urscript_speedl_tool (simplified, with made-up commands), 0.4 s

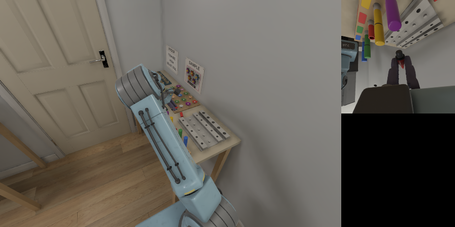R 19 499 607, 59 79 -13, 24 -2 97, 13. Camera 664, 0 66 75, 100 0 0

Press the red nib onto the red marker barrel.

speedl(in_tool([-0.056, -0.102, 0.000, -0.32, -1.04, -0.26]), a=5)
rq_move(227)
